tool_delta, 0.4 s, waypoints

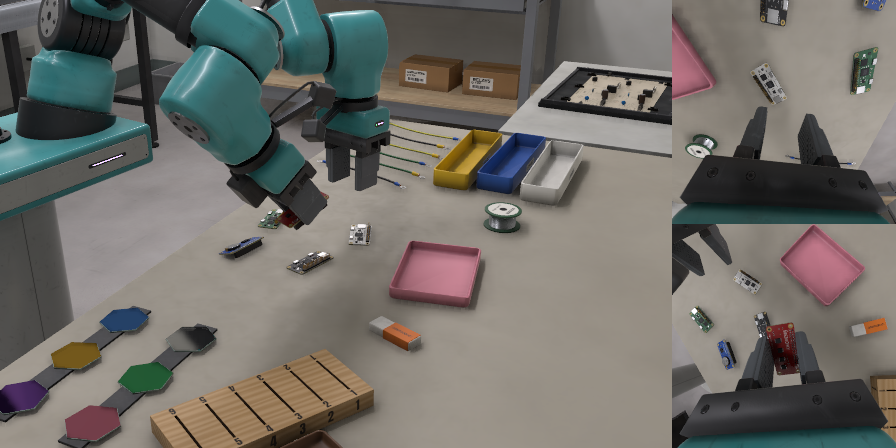R -44 385 895, 48 79 39, 62 1 -78, 29. L 22 422 1077, 0 100 -1, -74 1 67, 40. Camera 507, 0 42 91, 100 0 0

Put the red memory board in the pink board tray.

R561547563480481521495 L423532460500500500500
